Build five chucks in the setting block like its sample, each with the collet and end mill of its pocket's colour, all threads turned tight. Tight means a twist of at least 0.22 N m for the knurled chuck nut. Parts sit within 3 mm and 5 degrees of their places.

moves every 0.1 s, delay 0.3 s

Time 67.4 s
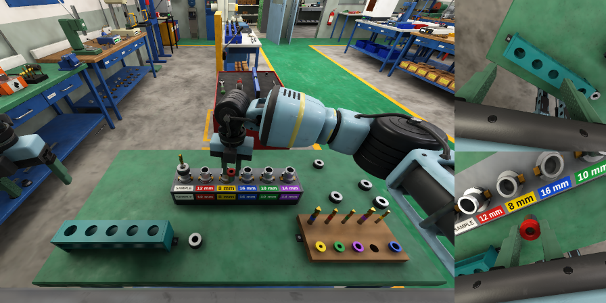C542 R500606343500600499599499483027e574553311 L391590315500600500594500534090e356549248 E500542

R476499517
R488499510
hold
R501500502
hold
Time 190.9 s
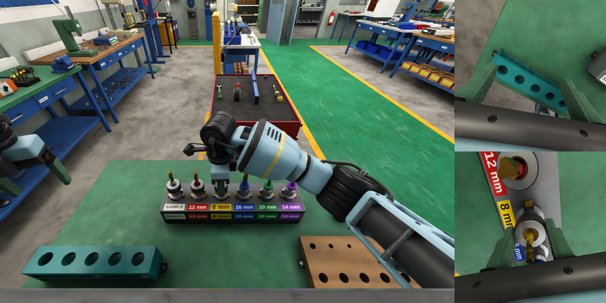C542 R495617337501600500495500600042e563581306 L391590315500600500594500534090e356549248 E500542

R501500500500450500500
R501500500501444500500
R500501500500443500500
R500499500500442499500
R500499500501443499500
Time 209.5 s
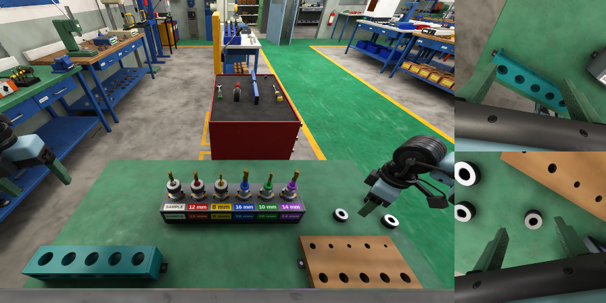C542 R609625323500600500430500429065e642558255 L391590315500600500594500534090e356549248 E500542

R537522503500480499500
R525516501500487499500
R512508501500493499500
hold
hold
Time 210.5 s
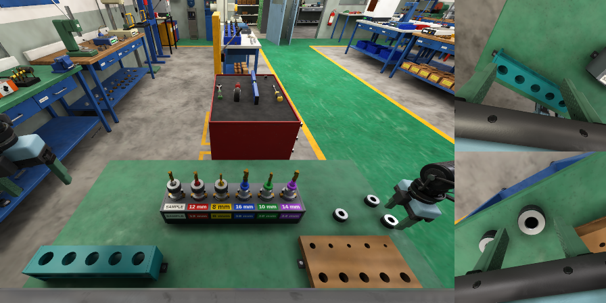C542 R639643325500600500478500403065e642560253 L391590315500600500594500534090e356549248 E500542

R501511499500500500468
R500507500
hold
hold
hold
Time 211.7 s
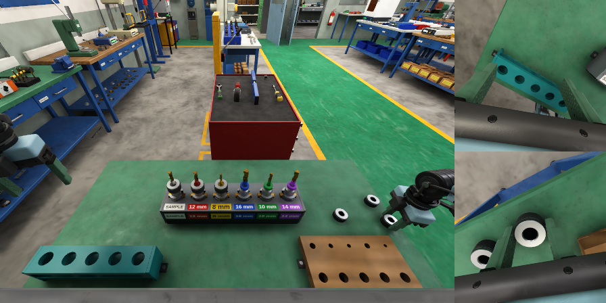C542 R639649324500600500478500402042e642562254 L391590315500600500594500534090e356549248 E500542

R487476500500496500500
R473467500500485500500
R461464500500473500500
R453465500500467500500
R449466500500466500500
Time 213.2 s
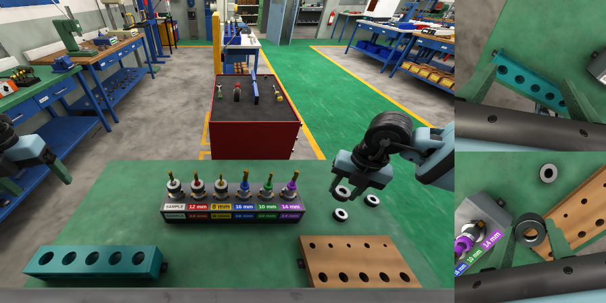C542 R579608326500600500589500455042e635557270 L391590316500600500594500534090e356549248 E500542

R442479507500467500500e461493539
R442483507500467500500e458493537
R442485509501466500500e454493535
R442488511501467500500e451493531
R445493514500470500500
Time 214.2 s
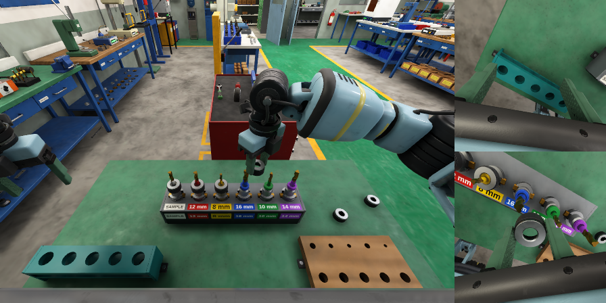C542 R518593335500600500574500567042e592550307 L391590315500600500594500534090e356549248 E500542

R501500500
R500500500
R500501500499498500500
R500506501499488500500
R500511501500480500500
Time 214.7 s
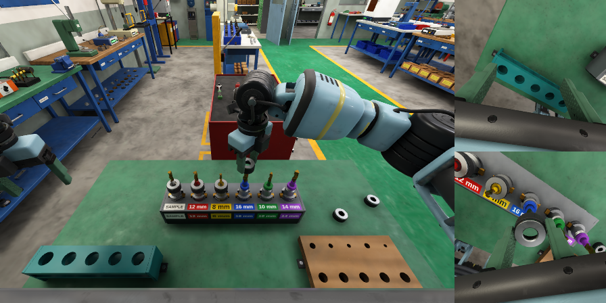C542 R514594338500600501571499570042e585550309 L391590315500600500594500534090e356549248 E500542

R500514500500485500500
R501514500500494500500
R500513500
R500512500
R500517499
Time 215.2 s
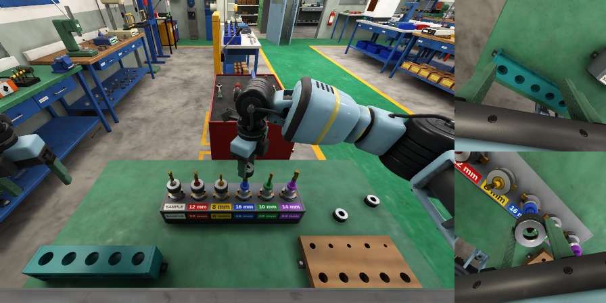C542 R514599338500600500555500584042e585552309 L391590315500600500594500534090e356549248 E500542

R500524499
R500528500
R500525500
R500516500
hold
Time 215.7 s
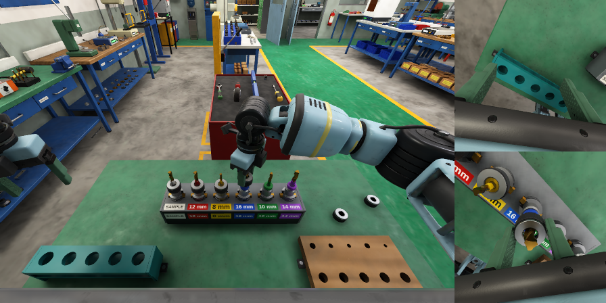C542 R514609338500600500554500584042e586558309 L391590315500600500594500534090e356549248 E500542

hold
hold
R500501500
R499503501
R499505501
R500505500500504500500
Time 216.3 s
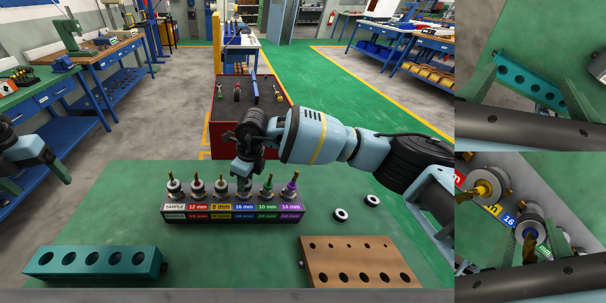C542 R514615338500600500554500584042e586561308 L391590315500600500594500534090e356549248 E500542

R500503500500524500500
R500502500500546500500
R500502500499556500500
R500502500499559500500
R500502500500558501500
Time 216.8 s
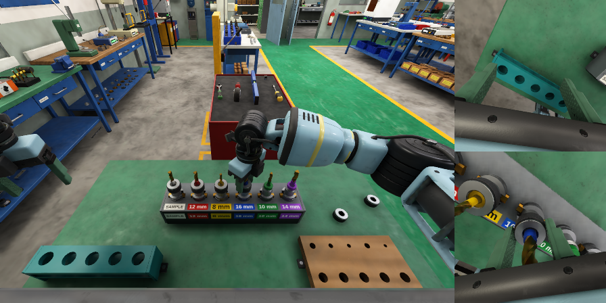C542 R514617338500600500573500568042e585562308 L391590315500600500594500534090e356549248 E500542

R500502500500558501500
R500502500499559501500
R500502500499559501500
R500502500500559501500
R500502500500558500500
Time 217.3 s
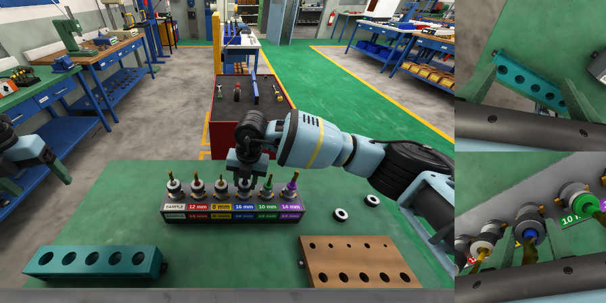C542 R514617338500600500590500456042e585566308 L391590315500600500594500534090e356549248 E500542

R500502500500558500500
R500501500500559501500
R500501500500559501500
R500501500499559501500
R500501500499558500500
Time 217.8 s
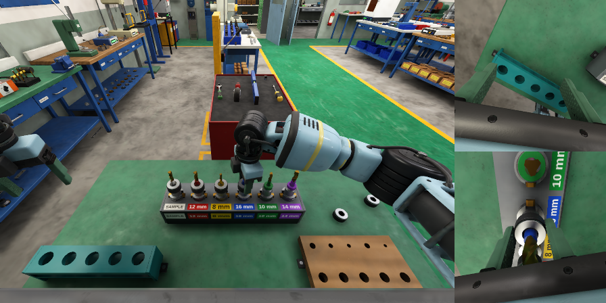C542 R514617338500600500513500401042e584569307 L391590315500600500594500534090e356549248 E500542

R499501499499558500500
R499501499499558501500
R499501500499558501500
R499501500499559501500
R499501500500558501500
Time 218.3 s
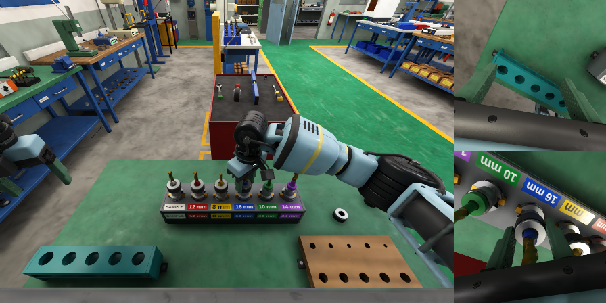C542 R514617338500600500417500444042e583573306 L391590315500600500594500534090e356549248 E500542

R499501500500558501500
R499501500500559501500e495515495
R499501500500558501500
R499500500500558502500
R499500500500559502500
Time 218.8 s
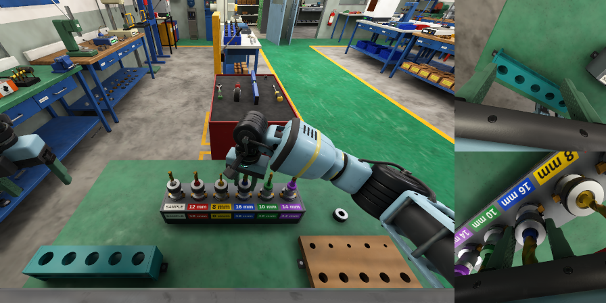C542 R514617338501600500412501548042e582578305 L391590315500600500594500534090e356549248 E500542

R499500500500554501500
R499500500500533500500
R499500500500512500500
hold
hold
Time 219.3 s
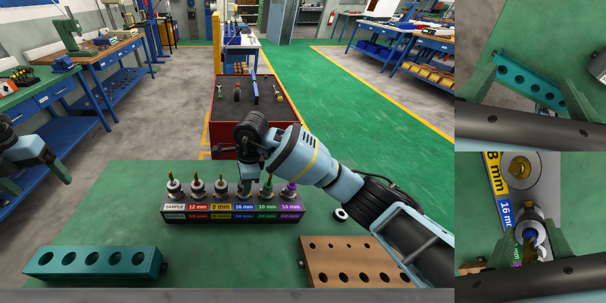C542 R514618338500600499496501600042e578586302 L391590315500600500594500534090e356549248 E500542

R500501500500492500511e505495502
R500501499500481500500e511485506
R501501499500465500500e517469510
R502499500501451500500e515467509
R502499500501445500500
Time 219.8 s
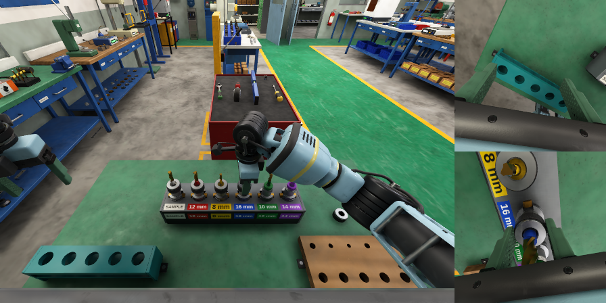C542 R514618338500600499492501600050e578585302 L391590315500600500594500534090e356549248 E500542

R500501499500443500500
R500500500500442499500
R500500500500443499500
R500500500500443500500
R500500500501443500500
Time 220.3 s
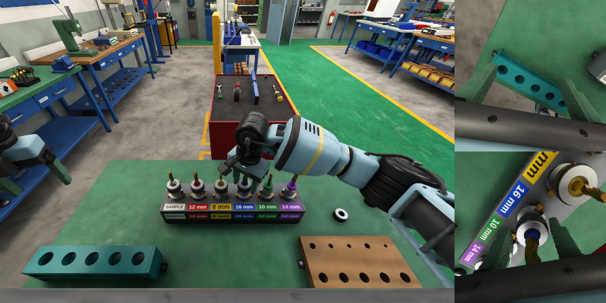C542 R514618337500600500414500551053e584573306 L391590315500600500594500534090e356549248 E500542

R501499500501443500500
R500500500500443500500
R500500500500442500500
R500500500501443500500
R500500500501443500500
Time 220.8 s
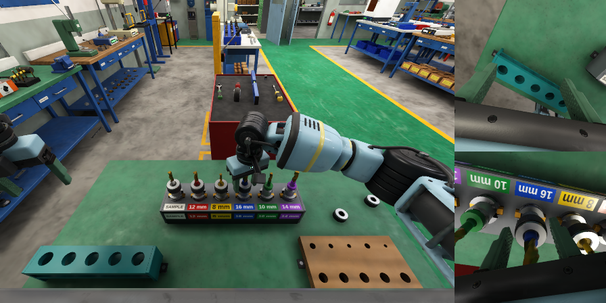C542 R514617337500600500414500448053e585569307 L391590315500600500594500534090e356549248 E500542

R500499500501442499500
R500500500500443499500
R500500500500443500500
R500500500500443500500
R501500500501442500500
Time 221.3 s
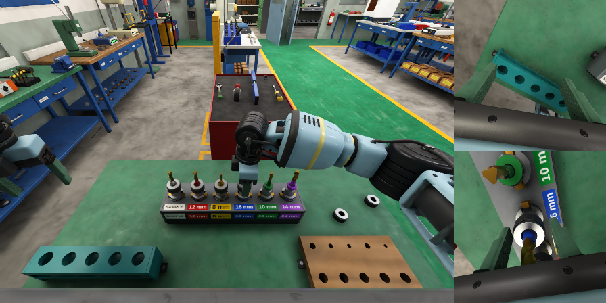C542 R514617337500600500506500400053e585565308 L391590315500600500594500534090e356549248 E500542

R500500500501443500500
R500500500500443500500
R500500500500443499500
R500500500501448499481
R500500500500478500500
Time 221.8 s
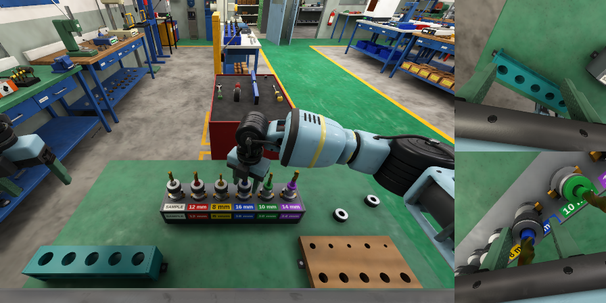C542 R514617337500600500590500457053e586562308 L391590315500600500594500534090e356549248 E500542

R500500500499512500500
R500500500500537500500
R500500500500552500500
R500500500500557501500
R501501500499558500500
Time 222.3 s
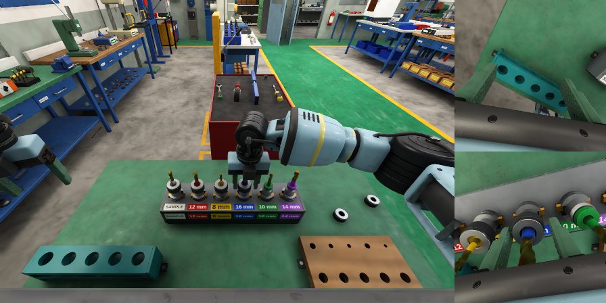C542 R514617337500600499600500493053e586561308 L391590315500600500594500534090e356549248 E500542

R501501500499558500500
R501501500499558500500
R502501500500558500490
R502501499500559500500
R502501499499559500500
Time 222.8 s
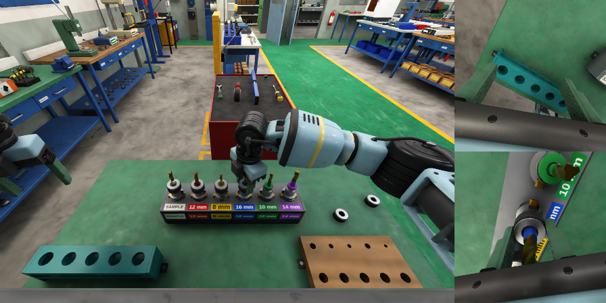C542 R514617338500600499532500405042e586564308 L391590315500600500594500534090e356549248 E500542

R502501499499558500500
R502501498499558500500
R501501498499558500500
R501501498498558500500
R501501498498558500500
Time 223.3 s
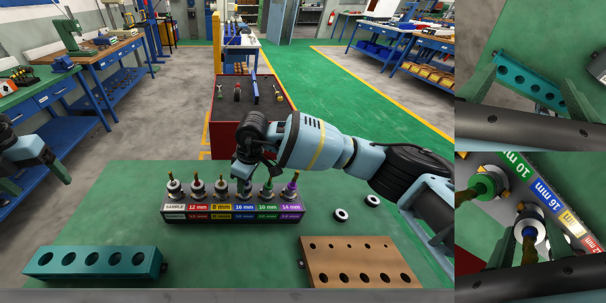C542 R514617338499600500438500421042e586567307 L391590315500600500594500534090e356549248 E500542

R501501498498558500500
R500501497498558500500
R500501497499558500500
R499501497499558501500
R499501498498557501500
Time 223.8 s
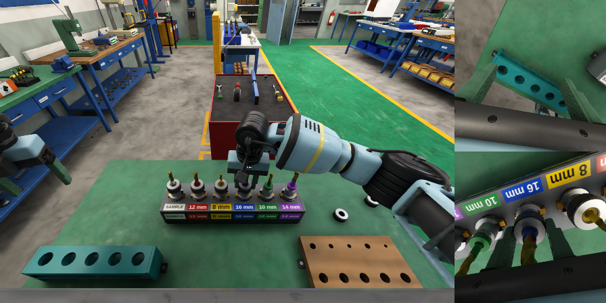C542 R515618338500600500402500519042e585571306 L391590315500600500594500534090e356549248 E500542

R499501498498557501500
R499501498499558501500
R498501498500554501500
R498500499500533501500
R498500499500512501500
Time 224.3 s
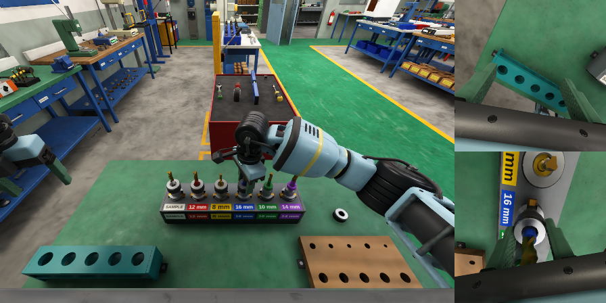C542 R515618338500600500472500596042e583576305 L391590315500600500594500534090e356549248 E500542

hold
hold
R498500500500491500511
R498500500500481500500
R499500500500465500500
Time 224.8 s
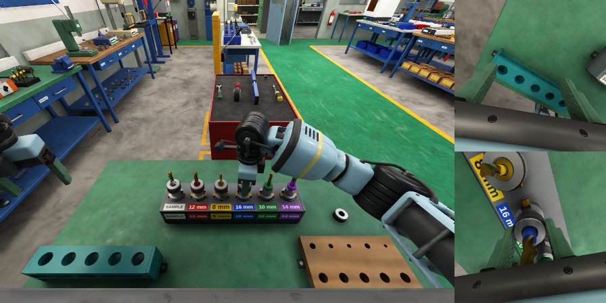C542 R515618337500600500513500599042e582579304 L391590315500600500594500534090e356549248 E500542

R500500500500449500500
R500500500500442500500
R500500500500441500500
R500500500501441500500
R500500500501442500500
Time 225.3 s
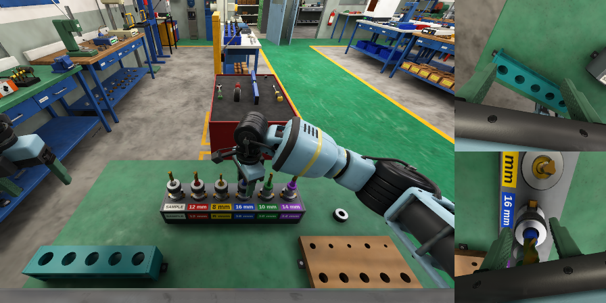C542 R514618338500600499453501588053e583576305 L391590315500600500594500534090e356549248 E500542

R500500500501442500500
R500500500500441500500
R501500500500441499500
R500500500501441500500
R500500500501441500500
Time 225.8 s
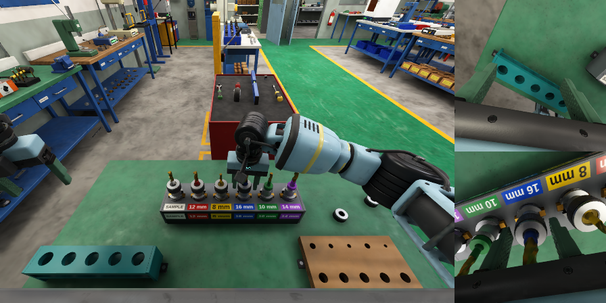C542 R514618337500600500400500498053e584571306 L391590315500600500594500534090e356549248 E500542

R500499500501441500500
R500500500500441500500
R500500500500441499500
R500500500501441499500
R500500500501441500500
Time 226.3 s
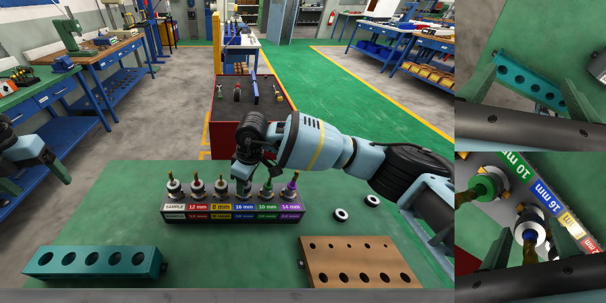C542 R514618337500600500458500409053e585567307 L391590315500600500594500534090e356549248 E500542

R501500500500442500500
R501500500500441500500
R500500500500442500500
R500500500501441499500
R500500500501441499500
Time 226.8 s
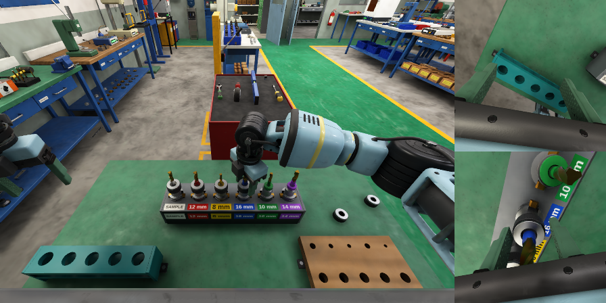C542 R514618338500600500562500422053e586563308 L391590315500600500594500534090e356549248 E500542

R499499500500447500481
R500500500500478500500
R500501500500512500500
R501501500499537500500
R501501500499552500500
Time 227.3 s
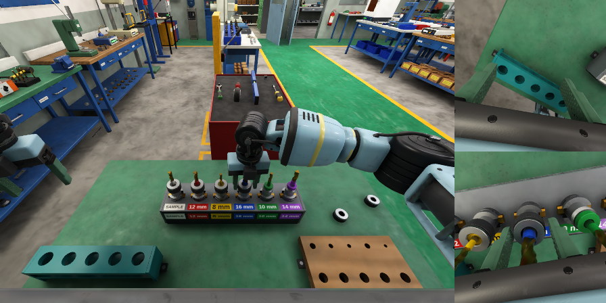C542 R514617338500600500600500510043e586560308 L391590315500600500594500534090e356549248 E500542

R501501500500558500500
R501501500500559500500
R501501500499558501500
R501501499499558501500
R501501499499558500500
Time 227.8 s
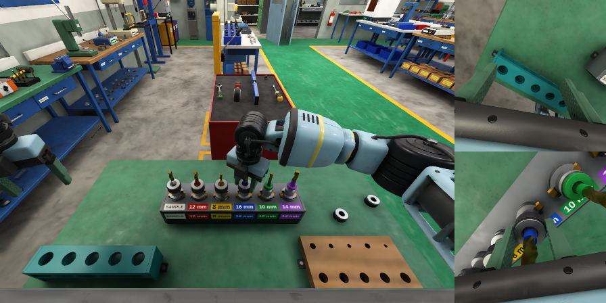C542 R514617338500600500576500435042e586562308 L391590315500600500594500534090e356549248 E500542

R501501499499558500500
R501501499499559500500
R501501499499559500500
R501501499499559500500
R501501498499558501500
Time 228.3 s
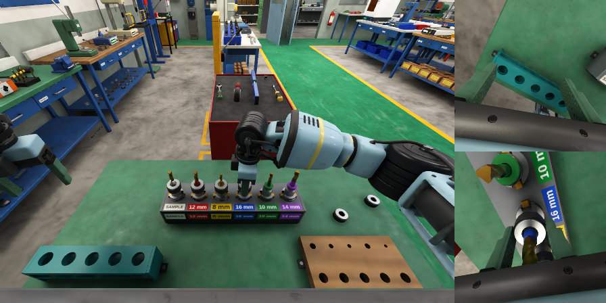C542 R514618338500600500478500402042e585565307 L391590315500600500594500534090e356549248 E500542

R501501498499558501500
R500501498499558501500
R500501498498558501500
R500501499498559501500
R499501499499559501500
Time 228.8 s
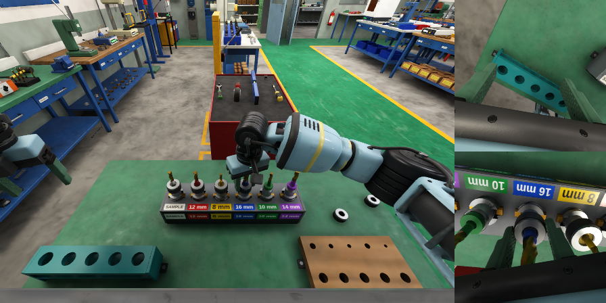C542 R514618338500600501403500475042e585569307 L391590315500600500594500534090e356549248 E500542

R499501499500558501500
R499501499500558501500
R499501499499558501500
R499501499499558501500
R499501499500554501500
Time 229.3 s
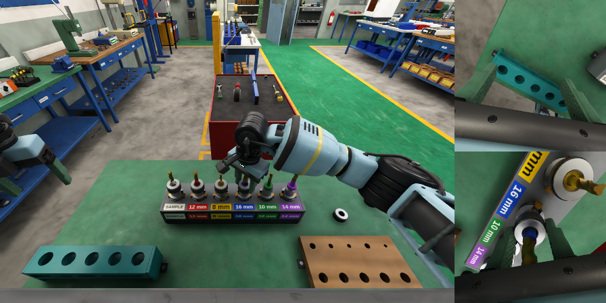C542 R515618338501600500434500575042e584574306 L391590315500600500594500534090e356549248 E500542

R499501499500533501500
R499501500500512501500
hold
hold
R499501500501492500511
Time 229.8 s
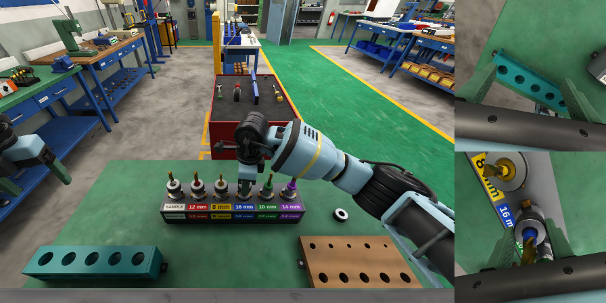C542 R515618338500600499512501599042e582579304 L391590315500600500594500534090e356549248 E500542

R499501500501481500500
R500501500501464500500
R500499500501449500500
R500499500501442500500
R500500500500442499500
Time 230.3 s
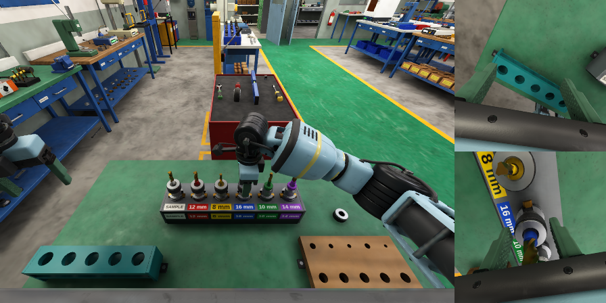C542 R514618338500600500493500600053e582578304 L391590315500600500594500534090e356549248 E500542

R501500500500441499500
R500500500500441500500
R500500500501441500500
R500500500501441500500
R500500500501441500500
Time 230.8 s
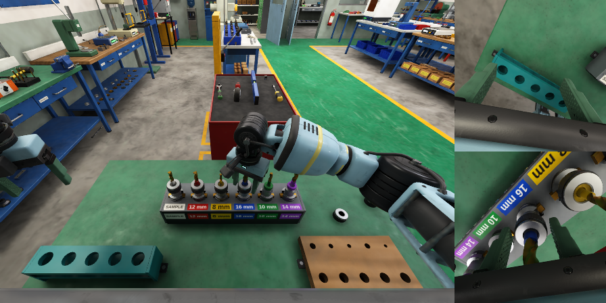C542 R514618338500600499409500541053e584573306 L391590315500600500594500534090e356549248 E500542

R500500500500441500500
R501500500500441499500
R500499501501442500500
R500500500501441500500
R500500499500441500500
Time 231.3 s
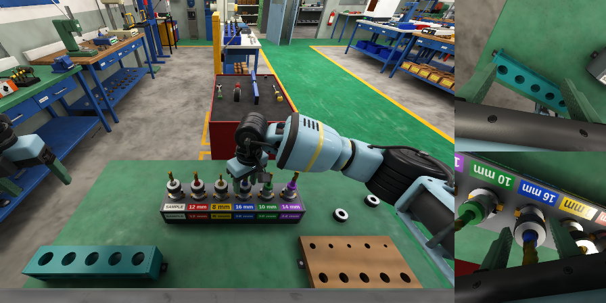C542 R514618337500600499423500436053e585568307 L391590315500600500594500534090e356549248 E500542

R500500500500441500500
R500500500501441500500
R500500500501441500500
R500500500501441499500
R500500500501441499500
